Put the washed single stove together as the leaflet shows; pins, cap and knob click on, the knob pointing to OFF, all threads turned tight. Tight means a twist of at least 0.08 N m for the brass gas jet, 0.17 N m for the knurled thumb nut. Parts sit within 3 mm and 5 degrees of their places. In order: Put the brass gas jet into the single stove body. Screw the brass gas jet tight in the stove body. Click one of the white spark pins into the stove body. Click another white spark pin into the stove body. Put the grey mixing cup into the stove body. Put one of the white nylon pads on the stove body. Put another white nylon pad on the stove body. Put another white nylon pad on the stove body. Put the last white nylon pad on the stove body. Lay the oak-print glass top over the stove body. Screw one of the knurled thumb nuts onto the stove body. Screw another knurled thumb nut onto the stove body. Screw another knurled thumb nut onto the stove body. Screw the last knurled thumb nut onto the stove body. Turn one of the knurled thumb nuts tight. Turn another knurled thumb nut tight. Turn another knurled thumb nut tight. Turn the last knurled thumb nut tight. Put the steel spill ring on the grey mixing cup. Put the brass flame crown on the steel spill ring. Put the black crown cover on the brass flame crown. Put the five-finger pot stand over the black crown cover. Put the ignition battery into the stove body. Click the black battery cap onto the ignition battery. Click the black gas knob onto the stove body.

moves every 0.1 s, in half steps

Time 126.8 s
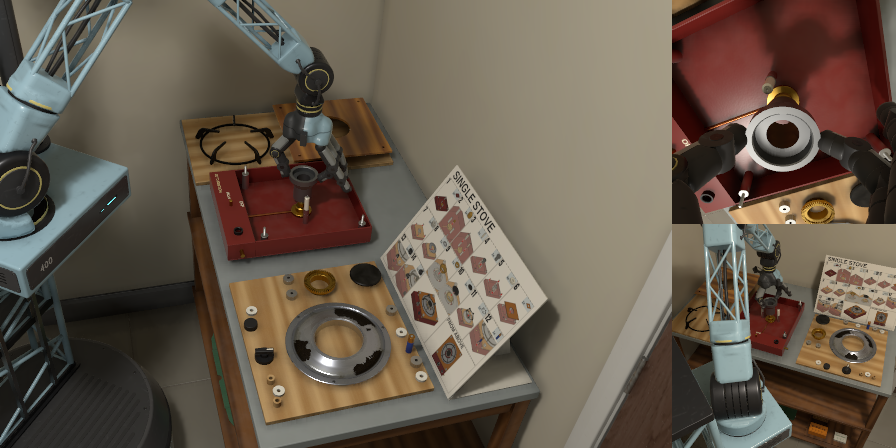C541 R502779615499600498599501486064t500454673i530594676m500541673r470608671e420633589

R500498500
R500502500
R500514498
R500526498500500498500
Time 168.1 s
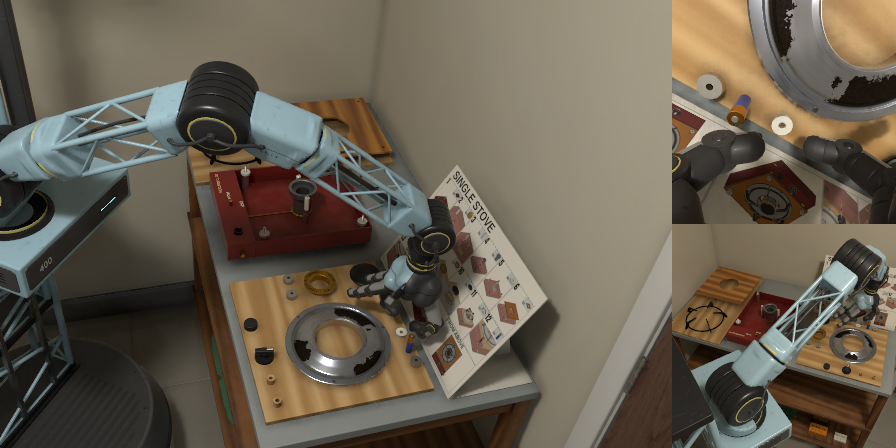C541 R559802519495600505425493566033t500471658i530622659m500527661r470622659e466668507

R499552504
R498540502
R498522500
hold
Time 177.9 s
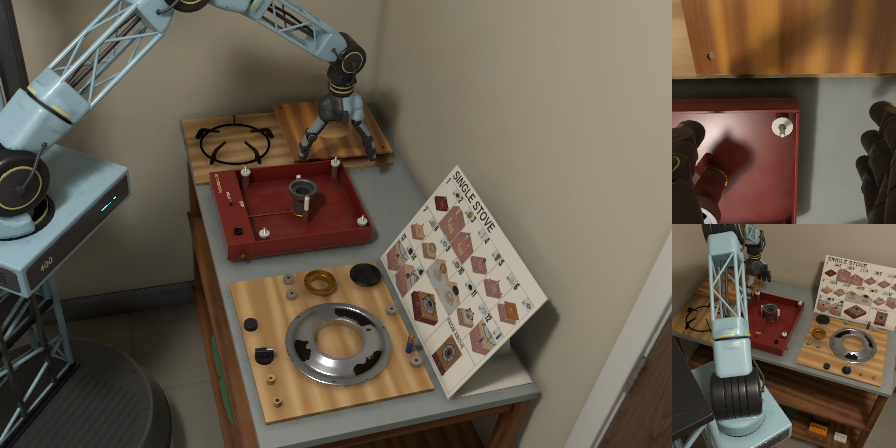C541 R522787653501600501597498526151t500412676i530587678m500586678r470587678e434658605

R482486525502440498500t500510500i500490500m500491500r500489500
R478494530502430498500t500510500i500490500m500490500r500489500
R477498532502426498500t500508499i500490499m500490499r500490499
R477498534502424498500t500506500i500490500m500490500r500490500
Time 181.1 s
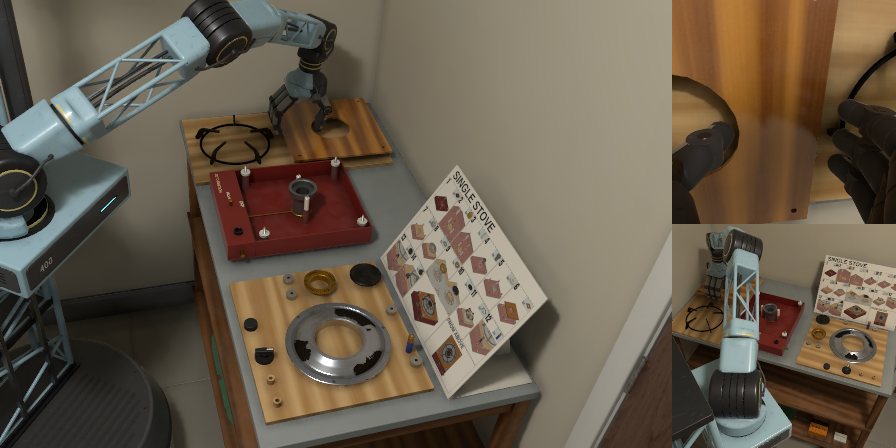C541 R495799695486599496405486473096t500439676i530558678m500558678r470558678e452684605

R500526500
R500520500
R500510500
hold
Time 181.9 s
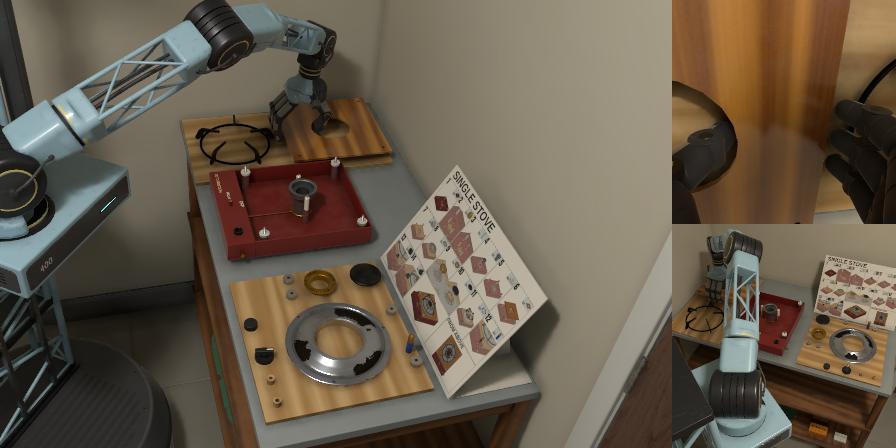C541 R495802695487599496405486473089t500442676i530555678m500555678r470555678e453687606

Ri500495500m500495500r500495500
Rt500502500i500495500m500495500r500495500
Rt500503500i500495500m500495500r500495500
Rt500505500i500495500m500495500r500495500
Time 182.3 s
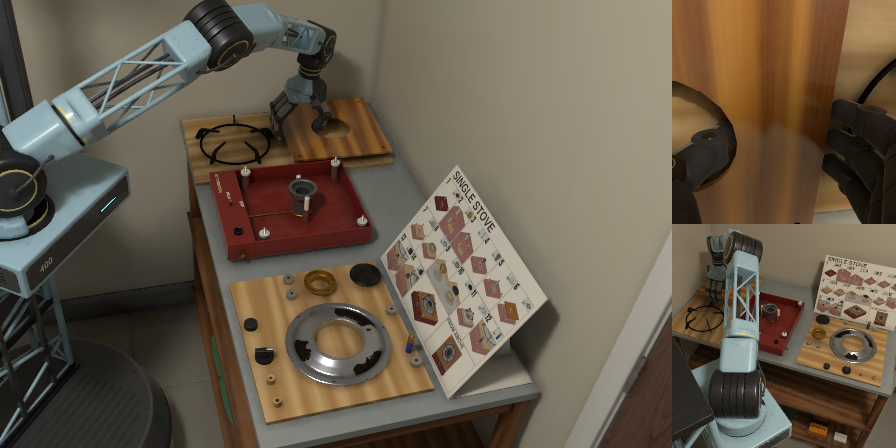C541 R495802695487599496405486473082t500445676i530550678m500550678r470550678e453687606

Rt500505500i500499500m500501500r500501500
Rt500501500i500501500m500501500r500501500
Rt500514498i500493499m500492499r500492499
Rt500529495i500484498m500484498r500484498
Rt500540490i500477497m500477497r500477497
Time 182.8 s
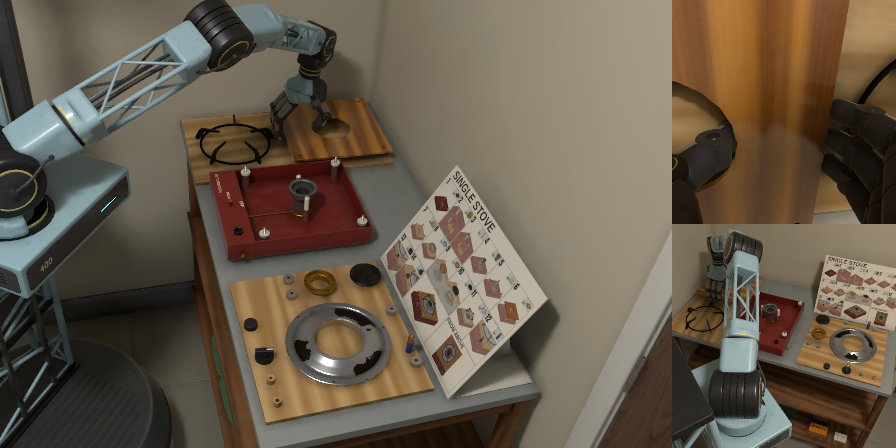C541 R495802695486599496405486473076t500449675i530548678m500549678r470549678e453687606

R500494498
R500486498t500540490i500476497m500476497r500476497
R500472500
R500456500
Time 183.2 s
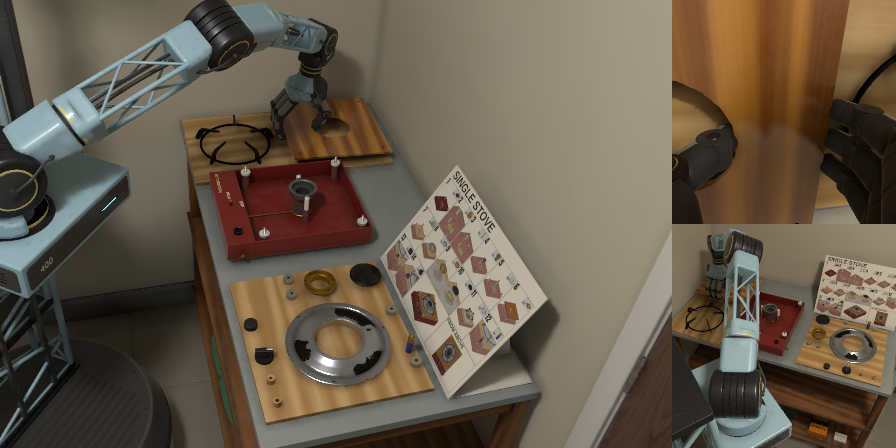C541 R495800695485599495405484473076t500449676i530547678m500548678r470548678e453686605

R500448500
R500448500
R500452500
hold
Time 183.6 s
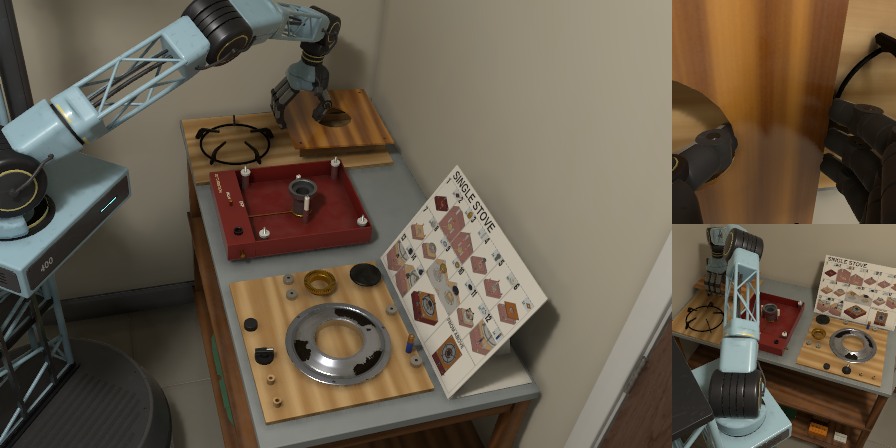C541 R495791695483599495405483473076t500449676i530547678m500547678r470548678e452683604

R500484500
R500492500
hold
R500490500502500490500
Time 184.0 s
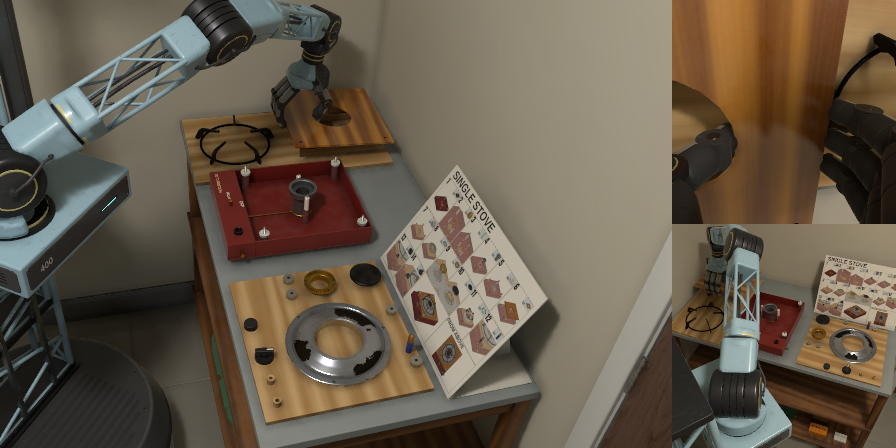C541 R495791695483598495405483473076t500449676i530547678m500547678r470548678e452683604

R500486500504500489500
R499466494504500489500e491464493
R498448484e488450486
R490440463502500490500e489426467
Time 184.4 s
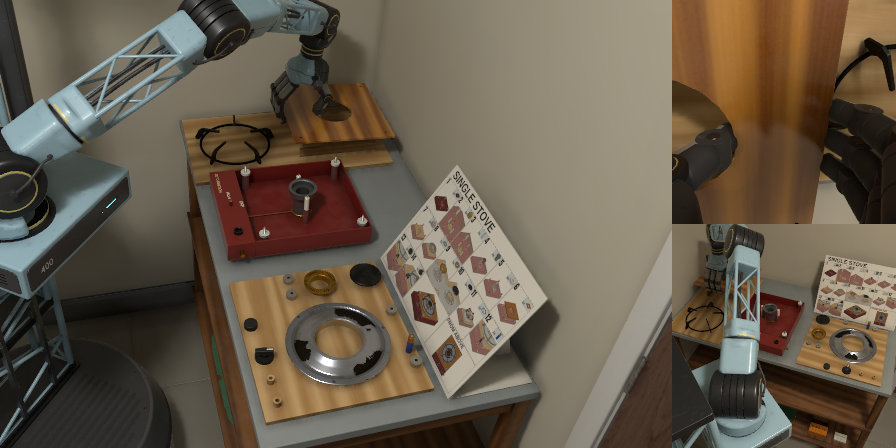C541 R495785693485599496405485473076t500448676i530547678m500547678r470547678e451678602

R484442440504500489500e488408449
R481458420e488408439
R478474414503500491500e488418439
R478488414503500491500e487426443
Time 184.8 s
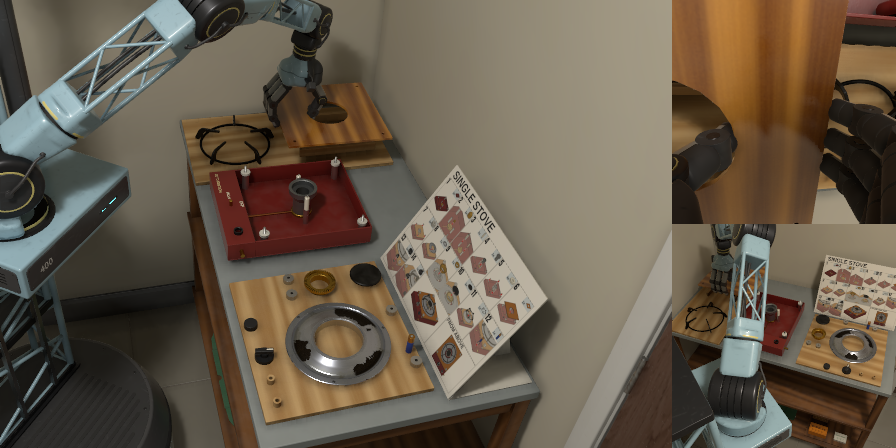C541 R491779676487599496405487473076t500448676i530547678m500547678r470547678e450662589

R480492414503500491500e483432446
R480490412e482438448
R480490414503500491500e478442449
R478490414e474444451
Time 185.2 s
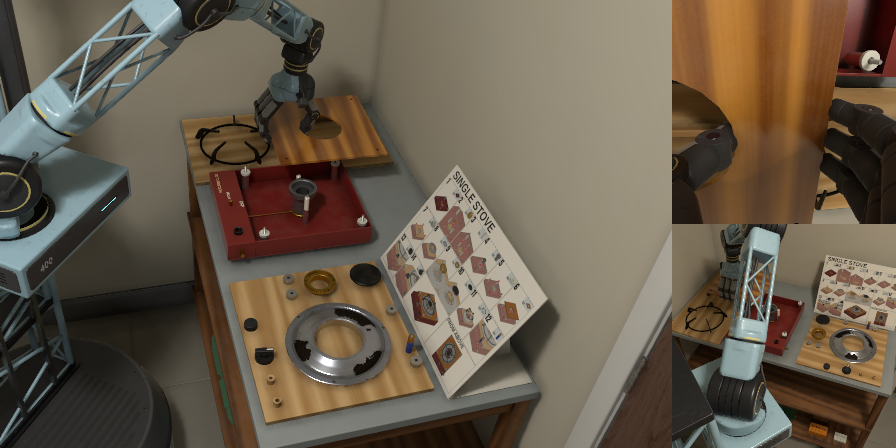C541 R486779658488599497405488473076t500448676i530547678m500547678r470547678e447649576

R478490414503500491500e472448454
R478490414e472450454
R478492412e471454456
R480490414502500490500e467454457
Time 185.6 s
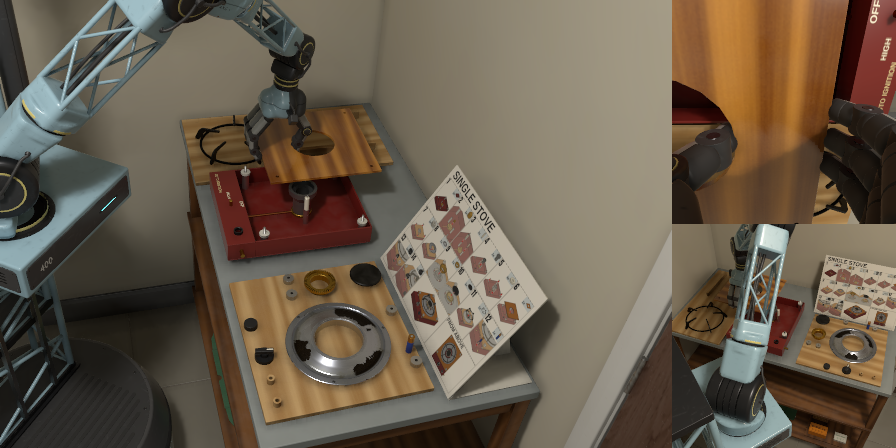C541 R482779639489599497404488473076t500448676i530547678m500547678r470547678e443640564

R480490414e465458459
R478490414e466462461
R478492414e465464459
R478494414e462466465
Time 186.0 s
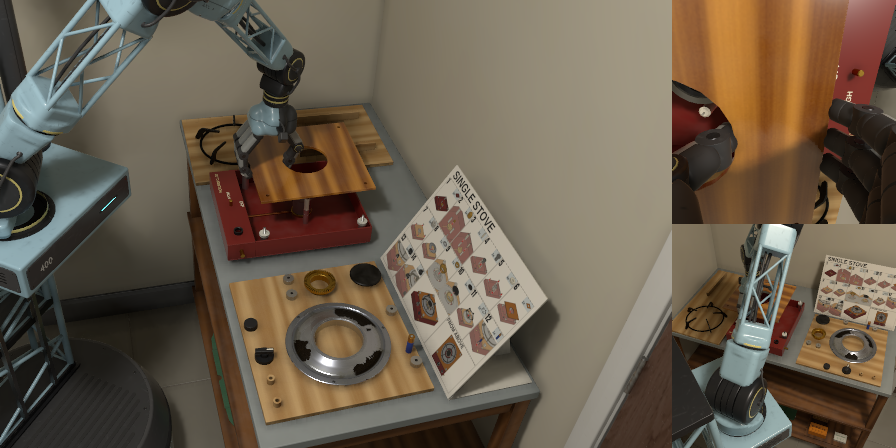C541 R477779620490599498404489473076t500448676i530547678m500547678r470547678e438632553

R481500416503500491500e465470469
R484510434e477482479
R489518453e489494492
R494512477501500492500e492498503
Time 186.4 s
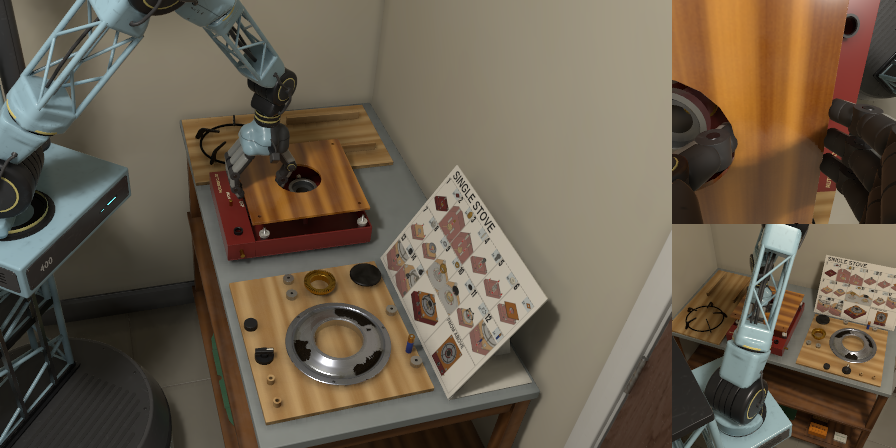C541 R474784607490599498404490473076t500448676i530547678m500547678r470547678e435629547

Re493496507
Re489494508
Re489494508
Re489494508
Re489494506
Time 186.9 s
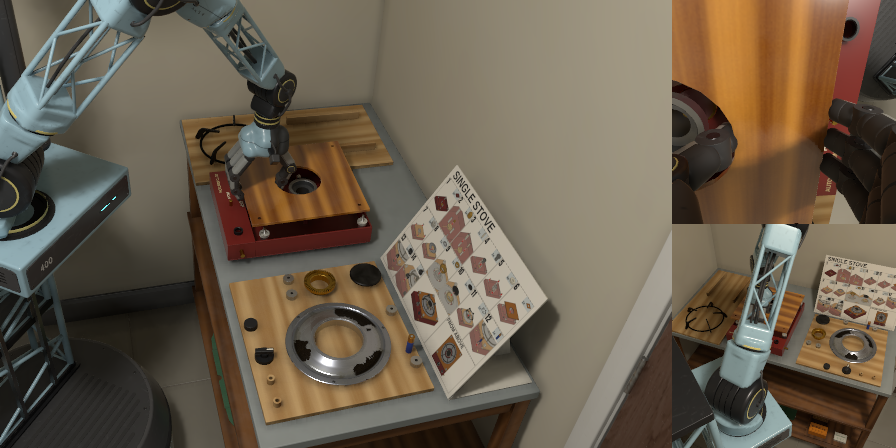C541 R474784607490599497404490473076t500448676i530547678m500547678r470547678e435629547

R500494500e489498508
R500506498e500506510
R500520498503500493500e508514513
R499520496e509514517
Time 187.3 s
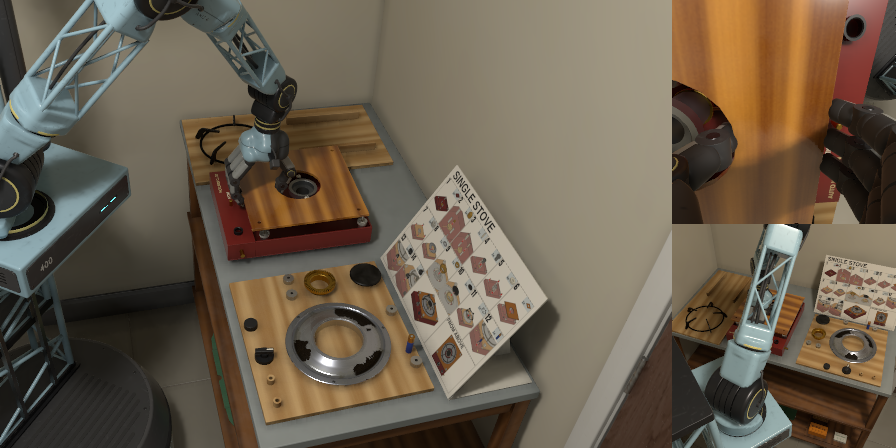C541 R474788607489599497404489473076t500448676i530547678m500547678r470547678e437631547

R500518498500500500500t500532494i500483498m500483498r500483498e504506515
R500506498t500511499i500494500m500494500r500494500
R500498500t500499500i500501500m500501500r500501500
hold
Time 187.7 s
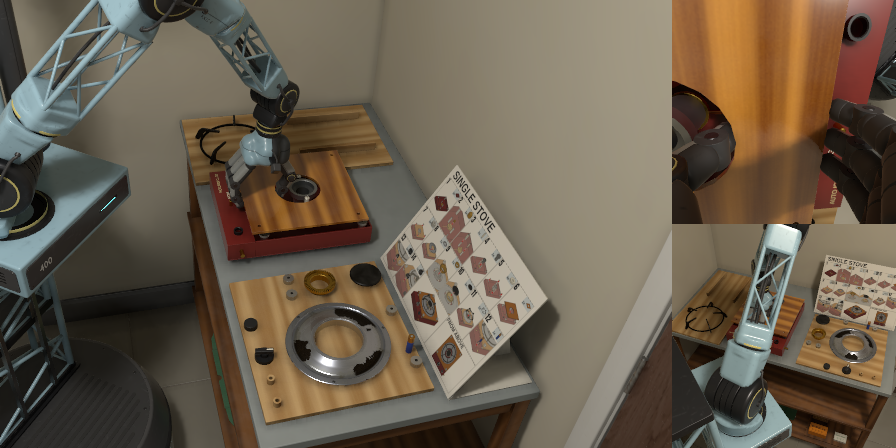C541 R474790607488599497405487473079t500446676i530548678m500548678r470549678e439632549

Rt500499500i500501500m500501500r500501500
hold
Rt500499500i500502500m500502500r500502500
R500502500503498491500t500499500i500502500m500502500r500502500
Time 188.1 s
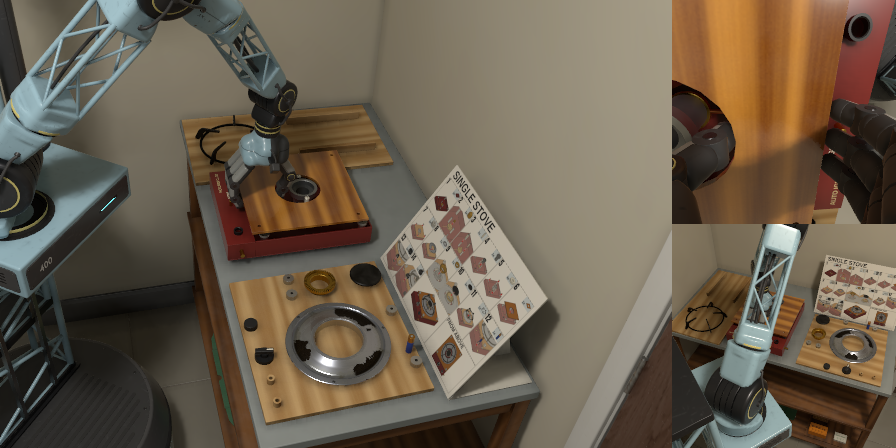C541 R474790607490599498404489473082t500445676i530550678m500550678r470550678e438632549

R498506500503498483500
R496508499503500483500
R498508498504500487500t500501500i500501500m500501500r500501500
R500504498503500493500
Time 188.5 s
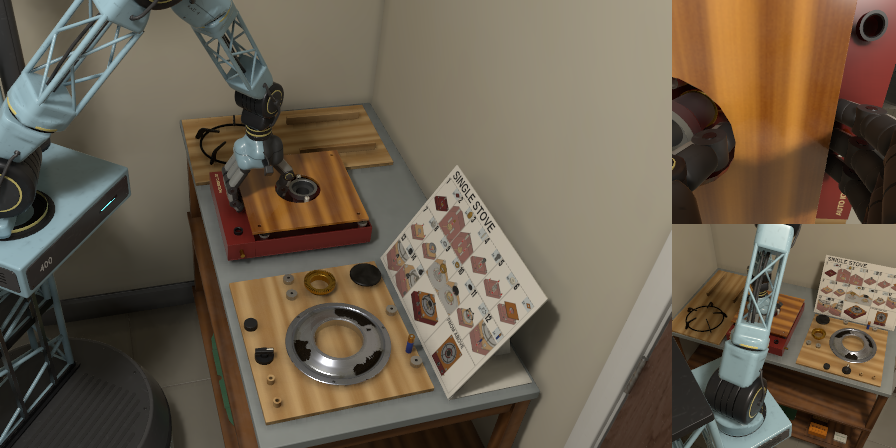C541 R474791607500600500404500472082t500445676i530551678m500550678r470551678e434629552

Rm500502500
Ri500501500m500503500
Rt500502500i500498500m500499500r500498500
Rt500505500i500495500m500495500r500495500
Rt500501500i500491500m500491500r500491500
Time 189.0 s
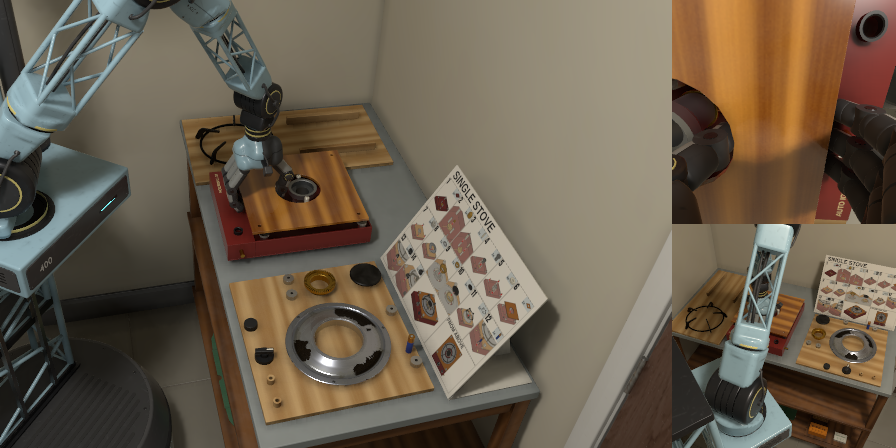C541 R474792607500600500404501472078t500446676i530548678m500547678r470549678e433628552

Ri500489500m500489500r500489500
Rt500499500i500489500m500495500r500489500
Rt500509500i500499500m500498500r500499500
Rt500526497i500494499m500492499r500494499
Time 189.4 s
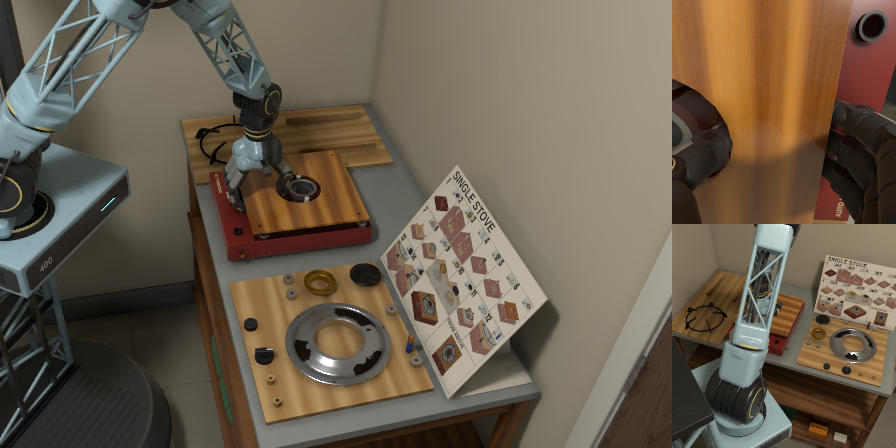C541 R474792607501600501404501472074t500445676i530542678m500542678r470542678e433628552

Rt500541491i500487497m500485497r500487497
Rt500542489i500482496m500481496r500482496
Rt500541489i500478495m500477495r500478495
R500496500m500476495
